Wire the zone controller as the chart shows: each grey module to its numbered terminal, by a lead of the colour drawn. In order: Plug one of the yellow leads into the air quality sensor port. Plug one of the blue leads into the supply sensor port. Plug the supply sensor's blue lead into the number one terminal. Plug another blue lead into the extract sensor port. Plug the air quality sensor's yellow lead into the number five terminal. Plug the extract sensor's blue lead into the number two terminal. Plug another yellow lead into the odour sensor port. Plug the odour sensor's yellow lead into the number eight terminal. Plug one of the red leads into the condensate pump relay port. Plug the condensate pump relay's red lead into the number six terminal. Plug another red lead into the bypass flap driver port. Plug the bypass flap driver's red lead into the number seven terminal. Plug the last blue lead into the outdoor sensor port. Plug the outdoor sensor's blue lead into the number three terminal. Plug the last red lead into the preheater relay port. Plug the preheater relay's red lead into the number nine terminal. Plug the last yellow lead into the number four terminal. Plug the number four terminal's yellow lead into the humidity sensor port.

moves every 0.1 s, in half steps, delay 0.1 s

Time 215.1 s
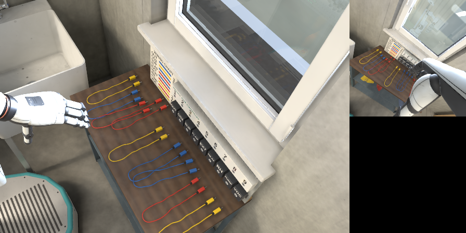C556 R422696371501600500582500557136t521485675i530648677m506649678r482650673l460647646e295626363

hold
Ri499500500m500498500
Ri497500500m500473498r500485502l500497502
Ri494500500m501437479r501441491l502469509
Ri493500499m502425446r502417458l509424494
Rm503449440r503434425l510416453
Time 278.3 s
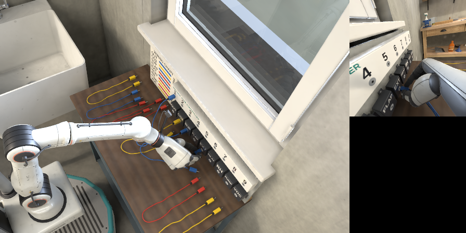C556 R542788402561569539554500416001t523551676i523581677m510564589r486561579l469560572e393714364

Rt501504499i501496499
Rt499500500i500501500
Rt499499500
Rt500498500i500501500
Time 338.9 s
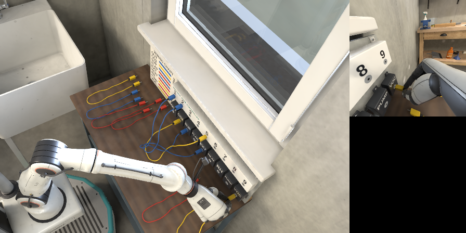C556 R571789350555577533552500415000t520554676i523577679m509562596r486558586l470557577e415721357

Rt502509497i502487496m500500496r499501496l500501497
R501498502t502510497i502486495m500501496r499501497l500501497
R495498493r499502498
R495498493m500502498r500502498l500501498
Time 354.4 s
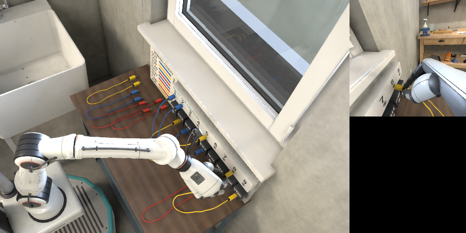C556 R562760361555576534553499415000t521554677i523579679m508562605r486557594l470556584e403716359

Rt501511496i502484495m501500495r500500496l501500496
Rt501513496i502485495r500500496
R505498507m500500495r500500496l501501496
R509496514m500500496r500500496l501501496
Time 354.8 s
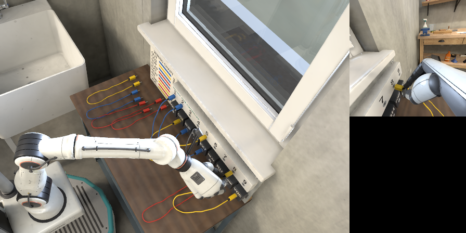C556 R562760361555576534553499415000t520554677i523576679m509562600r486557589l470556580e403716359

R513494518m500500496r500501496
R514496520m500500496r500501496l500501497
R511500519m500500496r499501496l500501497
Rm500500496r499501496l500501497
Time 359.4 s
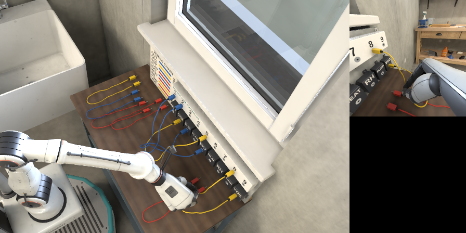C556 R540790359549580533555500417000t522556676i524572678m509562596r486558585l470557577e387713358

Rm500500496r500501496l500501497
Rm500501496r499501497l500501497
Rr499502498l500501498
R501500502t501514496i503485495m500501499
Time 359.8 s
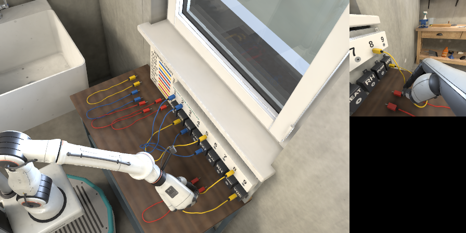C556 R540790359549580533556500417000t522556676i524572678m509563590r486559580l469559573e388713358

R514510510500502500500t502521492i504478491r500502500
R526522518500504500500t502522492i504476490r500501500
R529532519r500501499
R521530516499502498500
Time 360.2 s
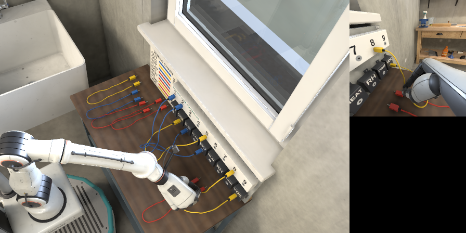C556 R544793361549581532555500416000t522557676i526572678m509564590r486561580l469559572e394714359

R510520509t501513495i501486494m500499503r500499502l501499502
R501510504t500497499i498504499m500498510r500499506l501498505
R498504501500500500500t499485500i497517500m500499512r500497512l502496508
R497506503t499498501i498506501m499499510l501498509
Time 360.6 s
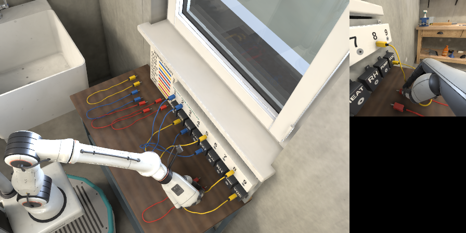C556 R546797363550580532554499416000t522555676i525574678m509562597r486559584l470557576e396714359

R499512503t500497501i497509501m499500506r500499506l500499506
R498518501t500495500i497510499r500500503
R500520500t500491500i497514499l500500502
R500520500i497512499
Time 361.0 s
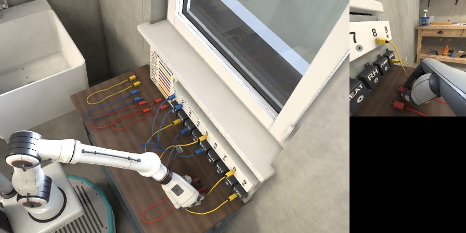C556 R546800363550581532554499416007t521546677i522588678m508562606r486557593l470555584e397715360

R501512502i498508500
Rt499504500i499501500
Ri500499501
R500510500t498504500i500498501
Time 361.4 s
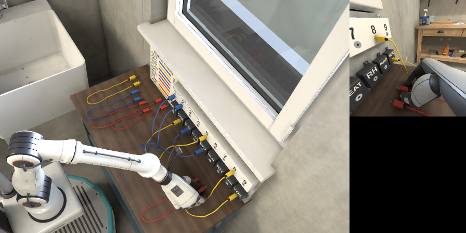C556 R546801363550580532554500416011t523545677i521595678m509562605r486557594l470556585e398715360

Rt498505500i500497501
Ri500495500
Rt498505500i500494500
Rt498505500i500493500
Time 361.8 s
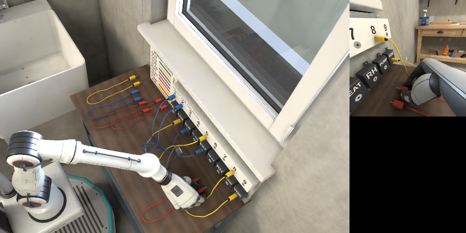C556 R546801363551580532554499416006t523549677i522591679m509561605r486557594l470556585e398715360

Rt498506500i500493500
Rt498506499i501492499
Rt498507499i501491499
Rt498505498i501494498
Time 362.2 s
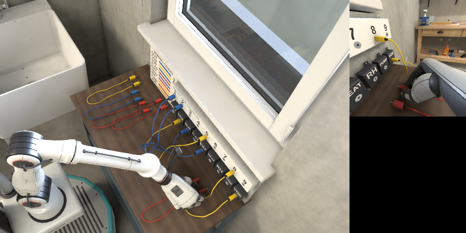C556 R546801363551580532554499416000t524553678i522586679m508562605r486557594l470556585e398715360

Rt499514495i502485495m500500497r500500497l501500497
Rt500523492i504477492m501500495r500500496
Rt500526491i504475491r500500496l501501496
Rm500500495r500500496l501501496
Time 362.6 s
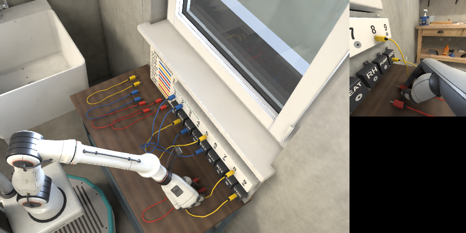C556 R546802363550580532554500416000t524554677i524584679m509562601r486557590l470556581e398715360

Rm500500496r500500496
Rm500500496r500501496l500501497
Rm500500496r500501496l500501497
Rm500500496r499501496l500501497
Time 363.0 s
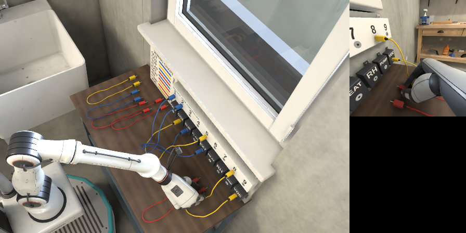C556 R546802363550580532554500416000t524554677i524584679m509562595r486558585l470557577e398715360

R500502500m500500496r499501496l500501497
R500470500m500500496r499501497l500501497
R501432504
R511416519500504500500t501522492i503477492m500502498r500502498l500501498
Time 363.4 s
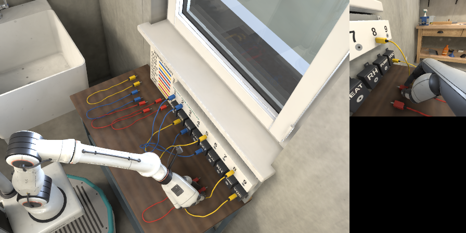C556 R546795364550580532554500416000t523555677i523585679m509562591r486559581l469559573e395714359

R526430529500506500500t501524491i503475491m500502498
R537462514r500502499
R538486488
R538502471500500500500
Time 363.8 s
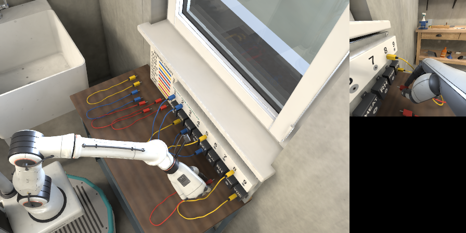C556 R553786366550581530552500414000t522555677i522585679m509564589r486561580l469560572e400715360

R539506466t502521492i504478492
R535508480t501519494i503480494
R530506500t501521493i503478493
R517502506t502523491i504476491
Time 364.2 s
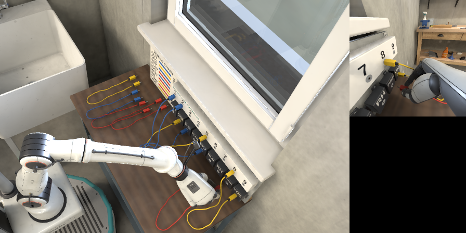C556 R561787362550581530552500414000t521555677i522585679m509564589r486561580l469560572e408718360

Rt502522492i504477492
Rt502520493i504479493r500501499
Rt501513496i502486496
Rt501512496i502487496
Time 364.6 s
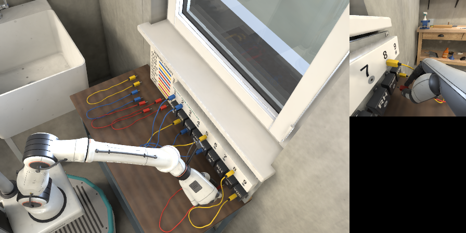C556 R562787362551581530552500414000t522555677i523585679m509564588r486562579l469560572e408718360

hold
hold
R501498502501500497500
R504498505503502497500
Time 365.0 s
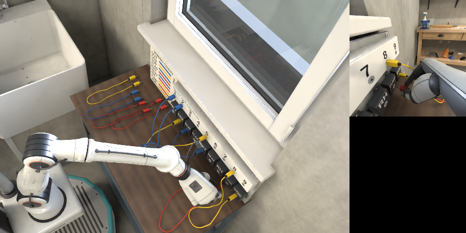C556 R562787362551580530551500414000t521554677i523585679m509564588r486562579l469560572e408718360

R505498507503502497500
R504498505
R501496502501500497500
hold
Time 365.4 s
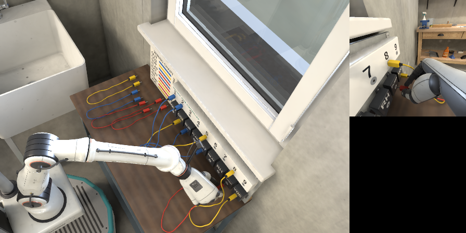C556 R563787363553579531551500414000t521554677i523585679m509564588r486562579l469560572e409718360

hold
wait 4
R503500501
R506500504
R506500504
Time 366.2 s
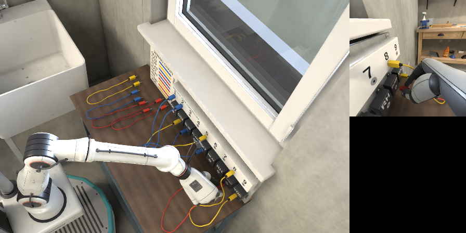C556 R564787363553579531551500414000t521554677i523585679m509564588r486562579l469560572e409718361

R504498505
hold
R501498504
R504498505t501515496i502484495
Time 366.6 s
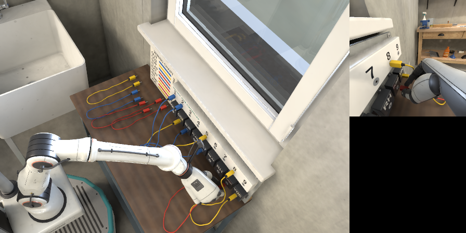C556 R565787364553579531550500414000t522554677i523585679m509564589r486562579l469560572e410719361

R504500505t501517495i502482494
R505500507t502520494i503480493
R505498507t503522492i504477492
Rt503524491i504475491
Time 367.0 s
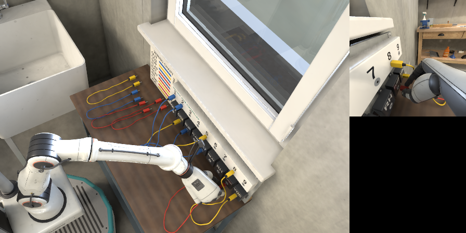C556 R566787365553579531550500414000t521555677i522585679m509564588r486562579l469560572e411719361

Rt503525491i504474491
hold
Rt503524491
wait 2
Rt502521493i504477492
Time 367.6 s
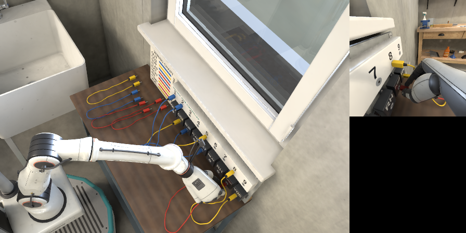C556 R566787365553579531550500414000t521556677i522585679m509564588r486562579l469560572e411719361

R498498501t502520493i504478492r499500500
Rt502512495i503484494m500500503r499499502l501499502
Rt501499498i501495497m500498510r500496508l502497508
Rt500490499i499502499m499499510r500497512l501498508
Rt500490500i499504500m499499512r500498509l501498509
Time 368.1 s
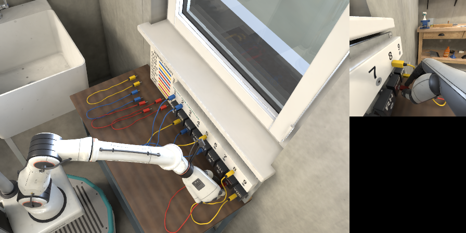C556 R566788365553579531551500414002t522551676i522586678m509562597r486558587l470557579e411719361

R497498499t500491501r500499506l500499506
R497500497t500497500i500503500m500499505r500500503
R492504490501498497500m500500502r500500502
R486508486503496497500t500501500i499501500
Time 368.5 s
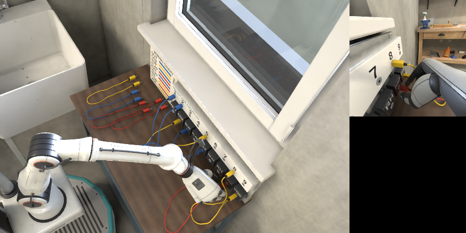C556 R566788365554578531551500414011t521543676i522589678m509561605r486557593l469556585e410719361

R483510483503496497500
R483508483502496495500i499500500
R489504489
Ri500499500
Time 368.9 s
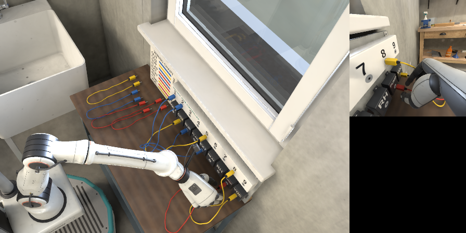C556 R563790361555576534553499415010t521544677i521590678m509562606r486557594l469556585e407718359

R498500501
Rt500502500i500497500
Rt500504500i501495500
Rt500504500i501495500
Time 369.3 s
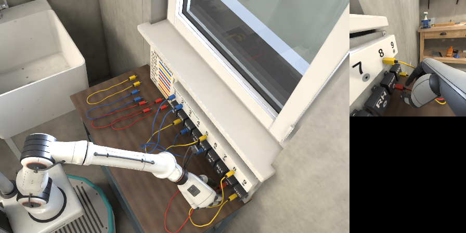C556 R563790361555576534553499415007t522546677i522587678m509562606r486557594l469556585e407718359

Rt500504500i501495500
Rt500504500i500495500
Rt500504500i500495500
Rt499504500i500495500
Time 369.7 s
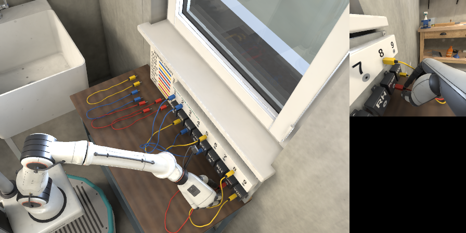C556 R563790362555576534553499415000t522551677i523581678m509562606r486557594l469556585e407718359

Rt500504500i501494500
Rt500504500i500499500
Rt500503499i501495498
Rt501508498i502490497m500500497r500500497l501500497
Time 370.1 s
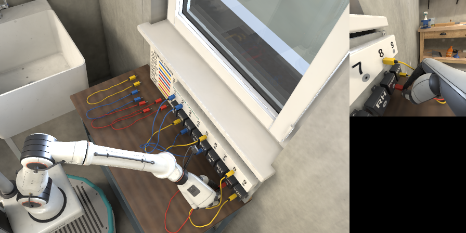C556 R563790361555576534553499415000t521553677i523579679m509562606r486557594l469556585e407718359

Rt501512496i502486496m500499495r500500496
Ri502486495r500500496l501501496
R505496507t501509498i502490497m500500495r500500496l501501496
R509494514t500506498i501493498m500500495r500500496
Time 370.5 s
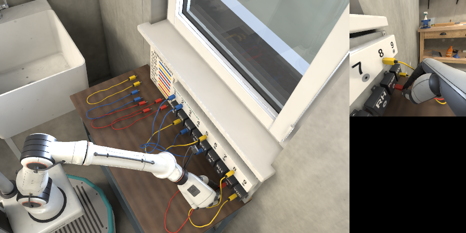C556 R563790361555576534553499415000t521554677i523577679m509561601r486557590l470557581e407718359

R511494517m500500496r500501496l500501497
R514496520t502508498i502490497m500500496r500501496l500501497
R513496518t502509498i502489497m500500496r500501496l500501497
R507496512t502510497i502488496m500501496r500501496l500501497
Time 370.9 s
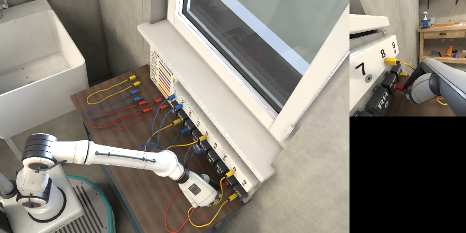C556 R564789363555577534553500415000t520555677i523578679m509561594r486558584l470558576e409718360

R501496502t502510497i502486495m500501497l500501497
R495496493t503511497i503484495m500501497r500502498
R495496493t502511496m500502498r499502498
Rm500502498
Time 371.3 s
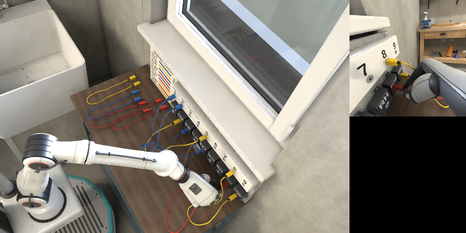C556 R564789362555576534553499415000t521555677i523578679m509563590r486560581l469559573e408718360

Rt501512496m500501499r499501499l500500499
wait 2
Rt501511497i502488496m500499501l500500501
Rt500504498i500496497m500498507r500499502l501499502
Rt500495499i499507499m500498512r501497509l501498506
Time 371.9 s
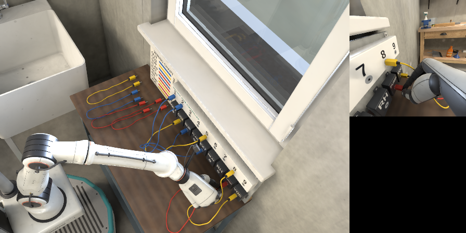C556 R564789362555576534553499415000t522554677i524577679m509563590r485561580l468559573e408718360

Rt500492500i498512501m500499512r501498508l502497510
Rt500492501i499509500r500499505
Ri499506499m500500503r500500503l501499506
Rt500499500m500500502r500500503
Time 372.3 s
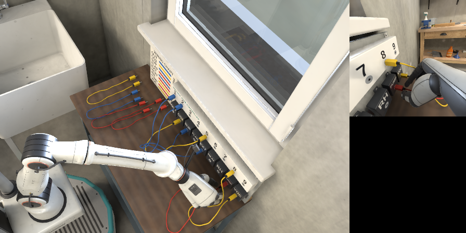C556 R564789362555576534553499415007t521546677i522587678m509562604r486558589l470556583e408718360

Rr500500503
Rr500500503
Rr500499502
hold
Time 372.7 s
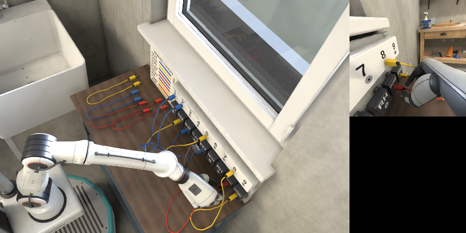C556 R564789362555576534553499415007t522546677i522588677m509562605r486557593l470555585e408718360

Ri499500501
hold
Ri500499500
Rt500498500i499500500
R489484493t500496500i499503500
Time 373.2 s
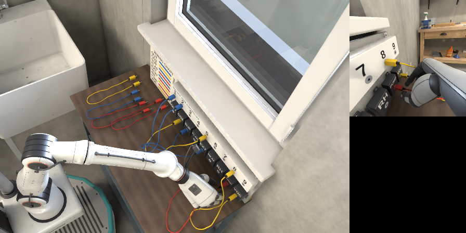C556 R564789362555576534553499415008t522546677i522588678m509562605r486557593l470555585e408718360

R477466485t500498500i499502500
R472446483t500495500i500505500
R474438486t500499500i500501500
R476424494t500495500i500505500
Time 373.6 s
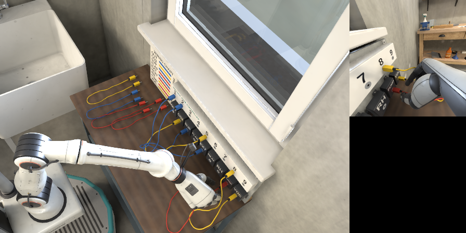C556 R559779359556576534553499415014t521541677i522592678m509562605r486557593l470555585e401716359

R480414499499498503500t500499500i500501500
R482406503t500495500i499507500
R482408503t500499500i499503500
R472420504t500495500i499507499
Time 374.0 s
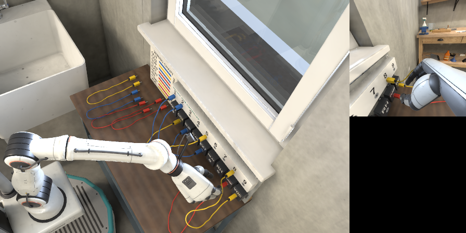C556 R554758359555577534554499416020t521538677i521596678m509562605r486557593l470555585e395714359

R458436507500496500500i500506499
R441456507498496501500i500504500
R426476508499498503500i500499501
R421494512
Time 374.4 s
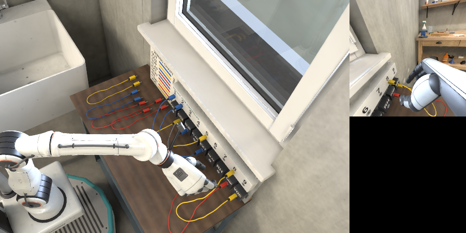C556 R542750361554577534555499416026t521534676i521601678m509562605r486557593l470555585e384713358

R424510514501498502500
R441534514
R463554514499498503500
R485576516
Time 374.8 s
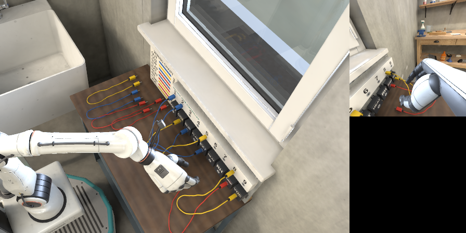C556 R530757364553577535556499417025t521534676i521600678m509562605r486557593l470555585e371713357

R499588515499496503500
R506592515
R506592515
R506592515
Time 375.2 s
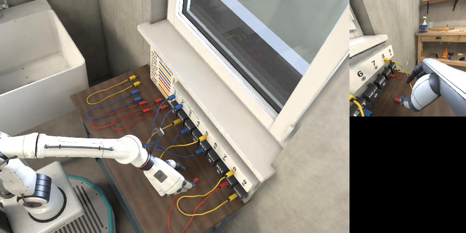C556 R530776368552578535557499418025t521534676i521600678m509562605r486557593l470555585e374712357

R506590515501498502500
R502564512
R500526504
hold
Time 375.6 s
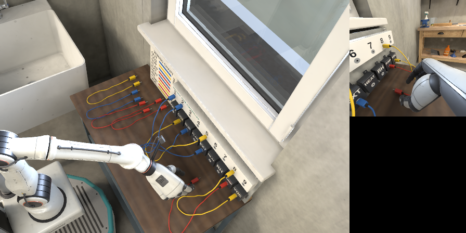C556 R531790370551578536558500418025t521534676i521600678m509562605r486557593l470555585e379712358

hold
hold
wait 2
R501498497
hold
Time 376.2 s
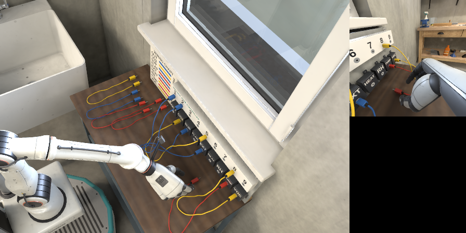C556 R531790370551578536558500418025t521534676i521600678m509562605r486557593l470555585e379712358

hold
hold
R513516506500502500500i500498500
R526532512500504500500t501505499i501493499m500500499r500500499l500500499
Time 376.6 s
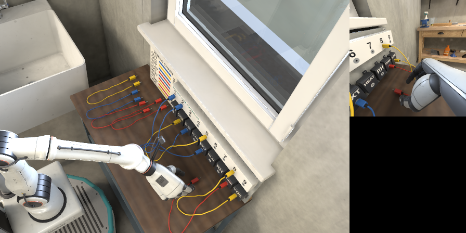C556 R533791370551578536557500418025t521534676i521599678m509562605r486557593l470555585e381713358

R531538514500504500500t500502500i500496499m500500501r500500501
R526532512499504498500t500504500i499495500m500500501
R516526509
R509522507t500503500i500496500
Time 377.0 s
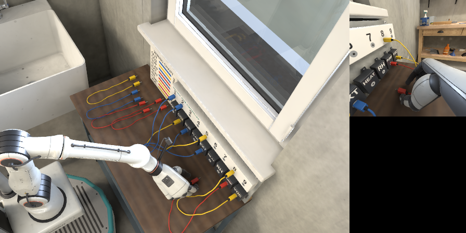C556 R538799373552578534555500417018t521539676i521593678m509562605r486557594l470555584e389713360

R506522504t500503501l500500501
R505520502t500501500i500497499
R503512501t500507498i501491498m500500497r500501497l501500498
Rt500512497i502485497m500499495r500500496l501501496
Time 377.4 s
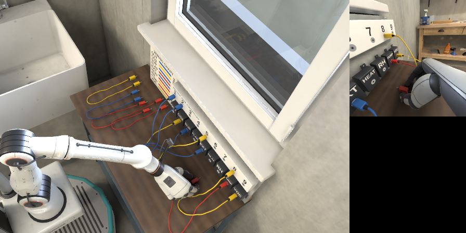C556 R540802374552578535555500417012t523541676i522588677m509562605r486557594l470555584e392714360

Rt500518495i503482495r500500496
Rt499517495i502485495m500500495r500500496l501501496
Rt499516495i502486495m500500495r500500496
Rm500500496r499500496l501501497
